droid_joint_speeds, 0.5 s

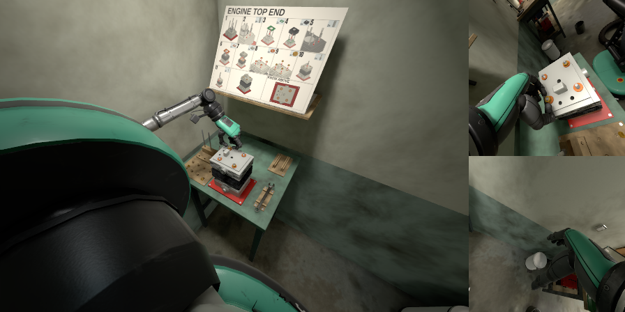R joints 18 73 28 112 78 -103 14, 378 -440 493, 0 0 -100, 100 0 0, 96, tips 15 -12 123, 21 106 124, 4 106 125, -13 107 122, -28 104 102. L joints 12 64 -8 86 100 -82 -76, 412 409 188, 0 0 -100, -29 96 0, 10, tips 18 -29 106, 17 -65 108, 6 -43 74, -10 -40 66, -21 -39 59. Torso joints 405. Base. Head 43 45. Camera 64 56 640, 51 48 -71, 68 -73 -1

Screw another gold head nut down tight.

[0.00, 0.00, 0.00, 0.00, 0.00, 0.00, 0.00, 0.00, 0.000, 0.000, 0.000, 0.000, 0.000, 0.000, 0.000, 0.000, 0.000, 0.000, 0.000, 0.000, 0.000, 0.000, 0.000, -1.17, -0.04, 0.91, 0.82, -1.06, 0.82, 2.24, 0.90, 0.000, 0.000, 0.000, 0.000, 0.000, 0.000, 0.000, 0.000, 0.000, 0.000, 0.000, 0.000, 0.000, 0.000, 0.000, 0.001, 0.000, 0.000, 0.000, 0.00, 0.00]
